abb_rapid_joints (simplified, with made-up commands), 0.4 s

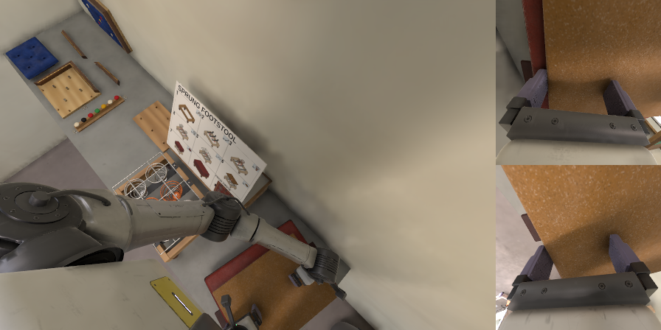R joints -57 -6 -17 113 -22 -49 121, 29 -94 154, 18 4 -98, 95 -27 16, 94. L joints 27 -9 -81 64 -144 79 -33, 278 -156 154, -17 -4 -98, -95 27 16, 94. Torso joints 663. Base. Camera 201 36 1006, 26 23 -94, 66 -75 0
T_ROB_R: MoveAbsJ [-57.0,-6.5,-17.4,113.0,-21.6,-48.8,120.9], v10, fine, tool0;
T_ROB_R: g_MoveTo 94.0;
T_ROB_L: MoveAbsJ [26.8,-8.6,-80.5,64.0,-144.0,79.0,-33.1], v10, fine, tool0;
T_ROB_L: g_MoveTo 94.0;
Set_torso [663.5];
Set_base [0.0,0.0,0.0];

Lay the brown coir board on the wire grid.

T_ROB_R: MoveAbsJ [-57.4,-6.4,-17.6,114.4,-21.9,-49.0,120.8], v20, fine, tool0;
T_ROB_R: g_MoveTo 93.7;
T_ROB_L: MoveAbsJ [27.0,-8.2,-80.5,65.6,-143.6,80.2,-32.6], v20, fine, tool0;
T_ROB_L: g_MoveTo 93.9;
Set_base [0.0,-0.2,0.0];
